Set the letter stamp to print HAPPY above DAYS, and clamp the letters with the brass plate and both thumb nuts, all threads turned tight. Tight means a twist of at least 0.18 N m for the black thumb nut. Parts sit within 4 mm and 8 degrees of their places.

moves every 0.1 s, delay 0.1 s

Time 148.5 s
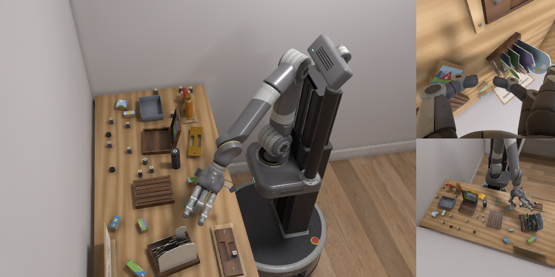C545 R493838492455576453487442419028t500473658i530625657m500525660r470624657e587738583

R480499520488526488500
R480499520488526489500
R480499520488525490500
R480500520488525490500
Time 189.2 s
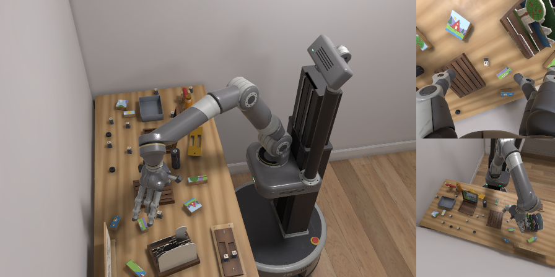C545 R459827497500600500458500409127t500422676i530625657m500573678r470624657e537751557

R500506500500529500500t500507500m500487500
R500507501500529500500t500507499m500488500
R500507501500529500500t500508499m500488500
R499506500500529500500t500508500m500487499
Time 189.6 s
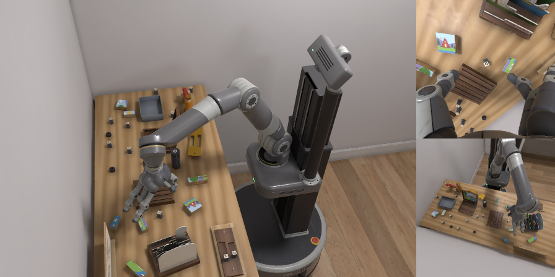C545 R459830497500600500422500437105t500430676i530625657m500558678r470624657e538751556

R499506500500529500500t500509500m500488494
R500507501500529500500t500510500m500488488
R500507501500529500500t500510500m500487484
R500508500500529500500t500510500m500489488
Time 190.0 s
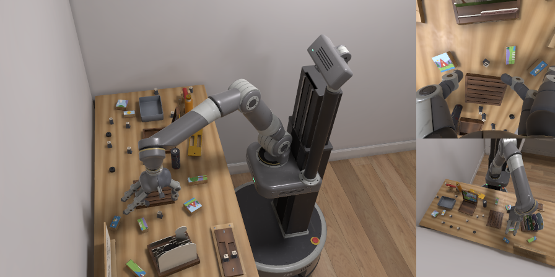C545 R459833497501600500403501478080t500439676i530625657m500542672r470624657e538751554

R500509500500529501500t500510499m500489493
R500509500500528501500t500512493m500491498
R500509501500525500500t500512488m500494499
R500512501500519500500t500512484m500496500
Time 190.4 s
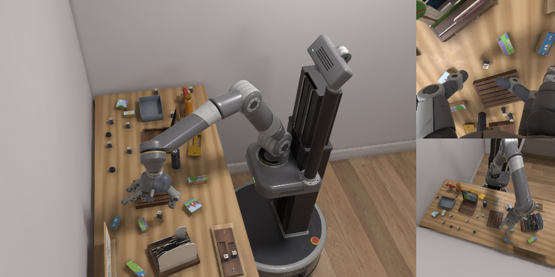C545 R459836497500600500403500522054t500451675i530625657m500529660r470624657e539752553

R500515500500510500500t500512487
R500513500500504500500t500509492
R499509500t500507497
R500504500t500506500
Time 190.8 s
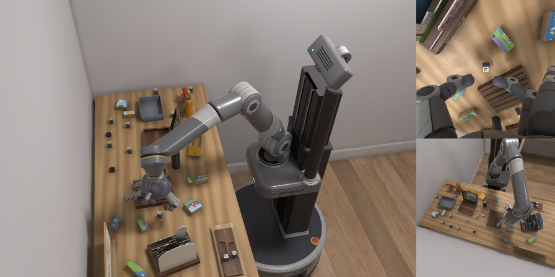C545 R459842498500600500409500541035t500467658i530625657m500525660r470624657e539752551

Rt500498503m500499500
Rt500501499i500498502m500493497r500497503
Rt500503500i500499500m500500499r500501500
Rt500505499i500499501m500497499r500499501
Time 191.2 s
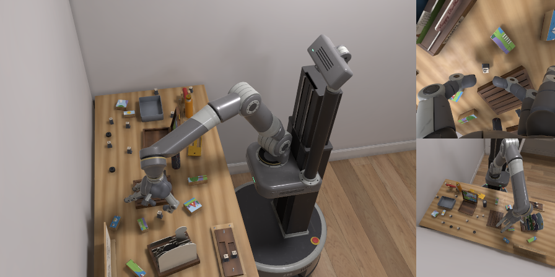C545 R459843497500600500409500541031t500469658i530625657m500523660r470624657e538752551

R500503500500498500500t500505500i500501499m500501501r500501499
R499509499500495500500t500501500m500499501
R499515499500493500500t500505498i500499500m500492497r500499500
R499517499499493501500t500501500i500502498m500498500r500503497
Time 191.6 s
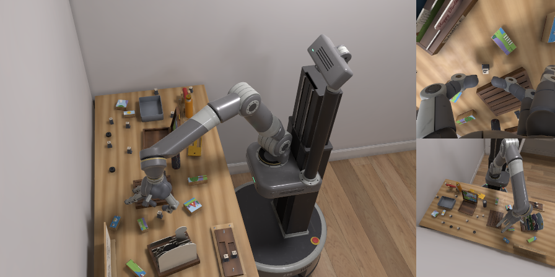C545 R459845497500600500407500537025t500474658i530622659m500522659r470622660e538753551

R499514499499495501500t500506498i500499500m500493497r500501499
R500510500t500501501i500505496m500505502r500505496
R500507500t500500501r500505496
Ri500508493
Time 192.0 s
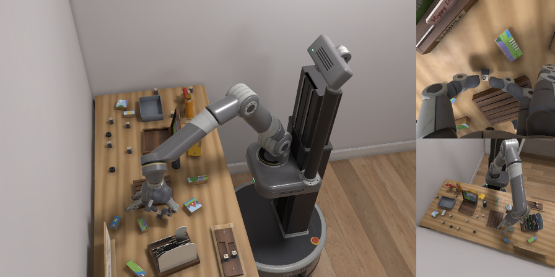C545 R458851497500600500405500530016t500477657i530618662m500516658r470619662e536754550

Ri500505496m500502501r500503497
Rr500502498
hold
hold
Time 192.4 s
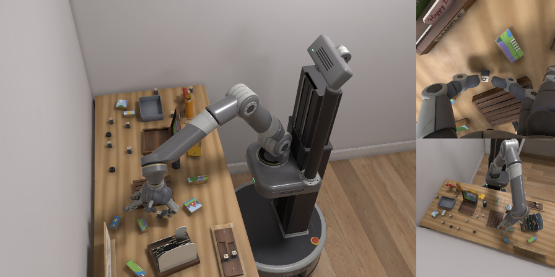C545 R458852497500600499405500531022t500476658i530625657m500522660r470624657e536754550

Rt500505500m500496500
hold
Rt500505500m500495500
Rt500504500m500495500
Rt500503500m500495500
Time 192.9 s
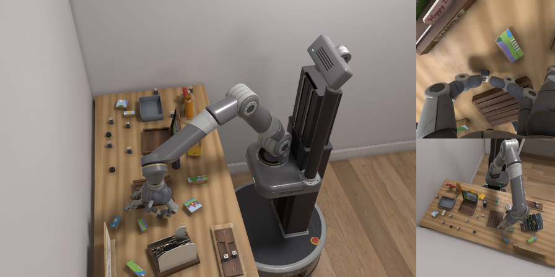C545 R458852497500600499405500531014t500480658i530625657m500517660r470625657e536754550

Rt500503500m500495500
Rt500504500m500495500
Rt500504500m500495501
Rt500501499i500498501m500498499r500499501
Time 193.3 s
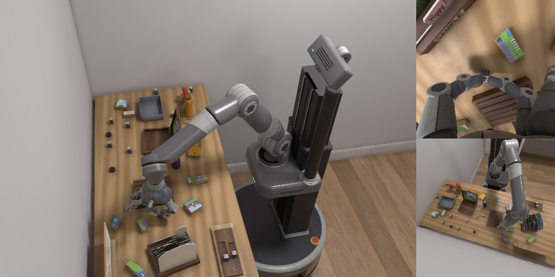C545 R458852497500600499405500531008t500483659i530625657m500514661r470625657e536754550

Rt500501498i500494505m500496497r500493506
Ri500493506
R500499500i500492506r500493506
R501496500i500492506m500497498r500492506
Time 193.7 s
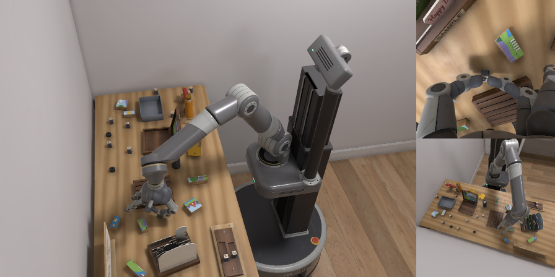C545 R458852497500600499405500531008t500482658i530619661m500513660r470619662e536754550

R503491500499500501500i500492506r500493505
R506487500498498503500i500493505
R512487499494492508500i500492505r500495503
R519489498491485514500i500495503r500495503
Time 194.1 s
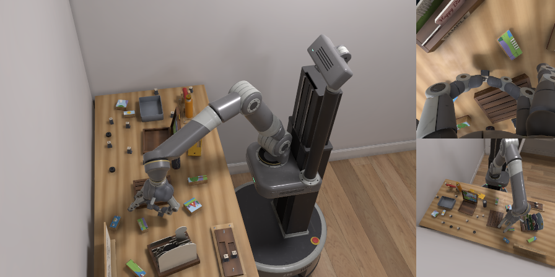C545 R460848497496600497404497528008t500482658i530610668m500513660r470612667e539752552

R523491499490480517500
R525493498492477517500i500498501r500496502
R524495497494476517500
R524496497496476518500
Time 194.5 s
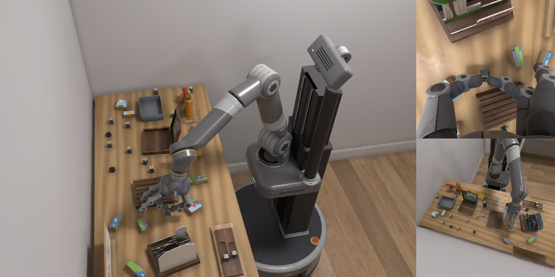C545 R470845495475595479403474498008t500482658i530606671m500513660r470606670e556742565

R524496497498475518500
R523496496499475517500t500503498m500496498
R523496495501475517500
R523497495503475517500
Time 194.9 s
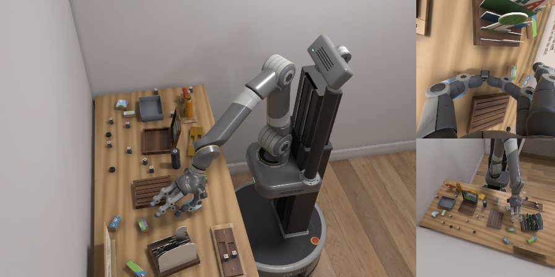C545 R480843493461585464421449465008t500482658i530605671m500513660r470605671e571738575

R522497494505475516500
R521497493506475515500
R521496492508475515500
R520496492509475515500
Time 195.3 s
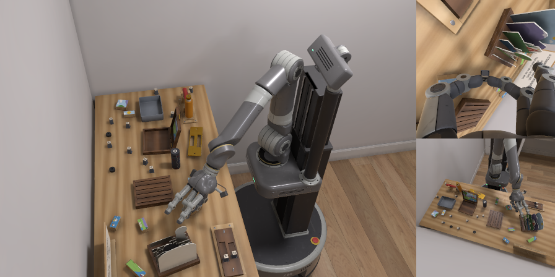C545 R490841490457578455456438435008t500482658i530605671m500513660r470605671e580738581

R519496491510475514500
R518496490511475513500
R518497489511475513500
R517497489510475513500
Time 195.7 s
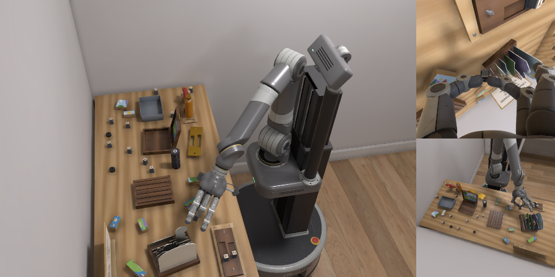C545 R498839486458576450499445417008t500482658i530605671m500513660r470605671e583738585

R516496488510475514500
R515496487510476515500
R515496485510476514500
R514496484511475513500
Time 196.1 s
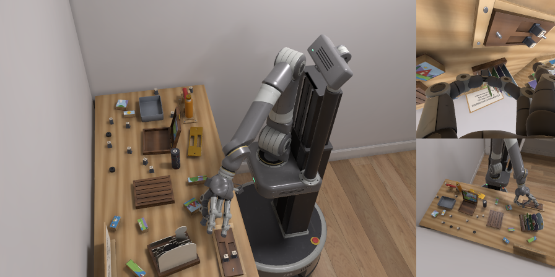C545 R505838480461575447542463417008t500482658i530605671m500513660r470605671e583738586

R513496484512474511500
R512497483514475509500
R512497482515475507500
R511496481516475505500
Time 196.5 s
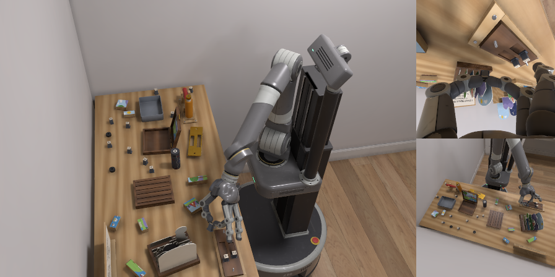C545 R511836473469580449576488436008t500482658i530605671m500513660r470605671e580738584

R509496481516474503500
R509497480517474501500
R508498480517475499500
R508499480517475497500
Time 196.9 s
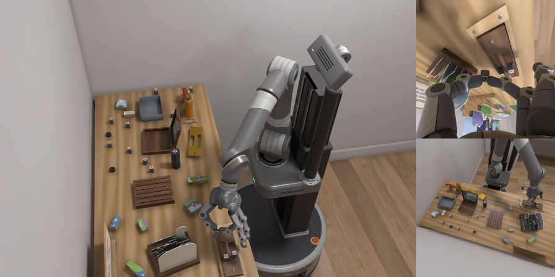C545 R516835464484591462595504469008t500482658i530605671m500513660r470605671e574738573

R507499481518476494500
R506500481518477491500
R505502482517480490500
R504505484516484489500
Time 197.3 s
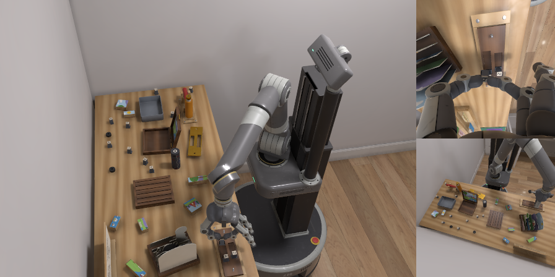C545 R519835456504599485600497506008t500482658i530605671m500513660r470605671e565743553

R504508488512490491500
R502510492508495493500
R501507497
R499505499501500499500
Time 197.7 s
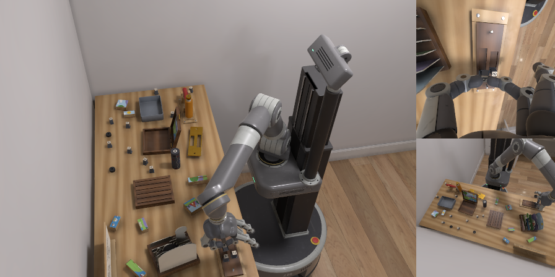C545 R521838452517598503597483518008t500482658i530605671m500513660r470605671e556753536

R500502500
hold
hold
hold
hold
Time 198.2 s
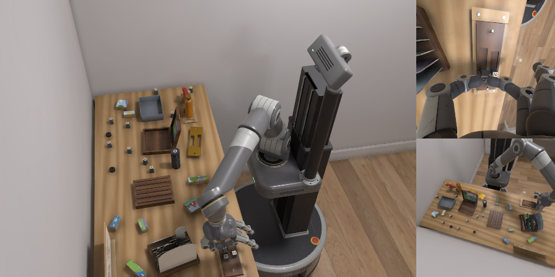C545 R521839452517598503597482518008t500482658i530605671m500513660r470605671e555753535

hold
R500507500501499502500
R501513500502499503500
R501514500e505502495
R500512501500500501500
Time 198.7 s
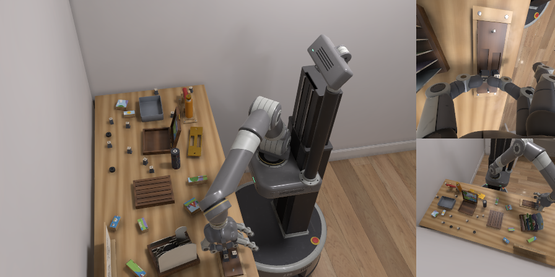C545 R521843451515599505597484519008t500482658i530605671m500513660r470605671e556754534

R500509500
R500506500
R500504500
R500502500
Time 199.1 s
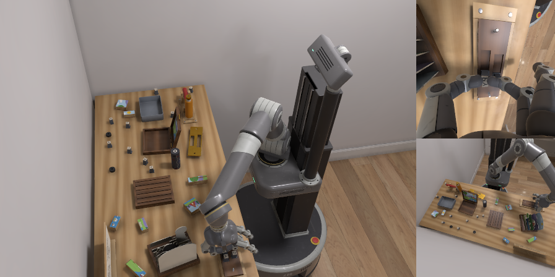C545 R521846452514599505597485519008t500482658i530605671m500513660r470605671e557754533

R499501499
R499501498
R499501498
R499501499
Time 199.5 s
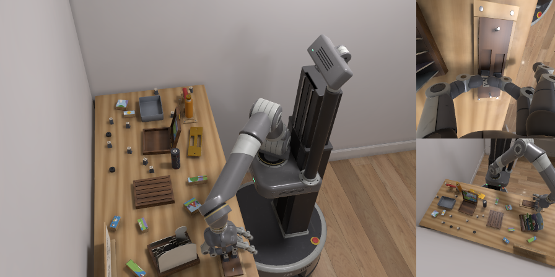C545 R521847451514599505597485519008t500482658i530605671m500513660r470605671e556755532

R500501500500500502500
R501502501499500504500
R503502501499500506500
R504502501499500508500
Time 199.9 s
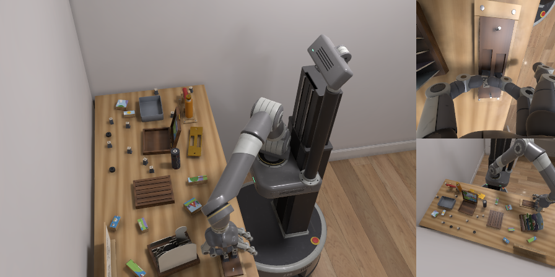C545 R521848451510599504598489519008t500482658i530605671m500513660r470605671e557754533

hold
hold
hold
hold
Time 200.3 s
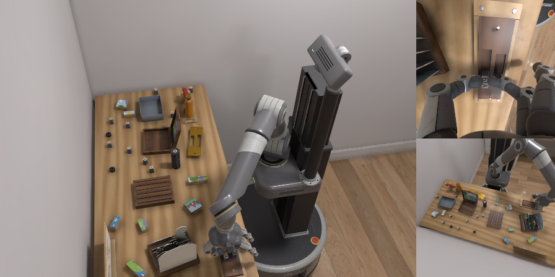C545 R522848451504600503598495519008t500483658i530605671m500513660r470605671e560753534

Rt500502500m500496498
Rt500501500m500499499
Rt500499500m500501500
Rt500498500m500503500
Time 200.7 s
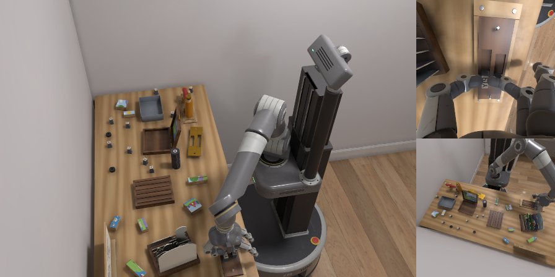C545 R522848451504600503598495519008t500482658i530605671m500513660r470605671e560753534

Rt500496500m500504500
Rt500493500i500504498m500507500r500503498
Rt500492500i500511493m500510500r500511493
Ri500514491m500510501r500513492
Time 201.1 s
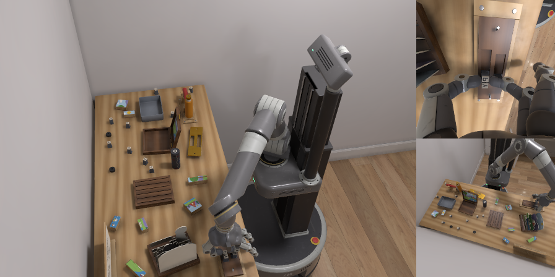C545 R522848451504600503598495519017t500478658i530607670m500518660r470607670e560753534

Ri500514490m500509501r500512492
Ri500509492m500507501r500509493
Ri500505495m500506501r500505495
Ri500503497r500505496
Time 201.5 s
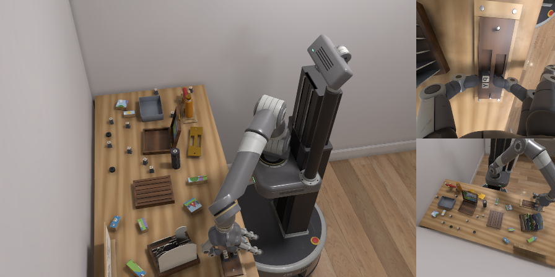C545 R521848451505600503598495519028t500473658i530621660m500525659r470620661e560753534

R501500500i500503497m500504502r500505496
R501495500i500503497
R501490500i500503497m500503503r500503497
R500489500i500503497m500499501
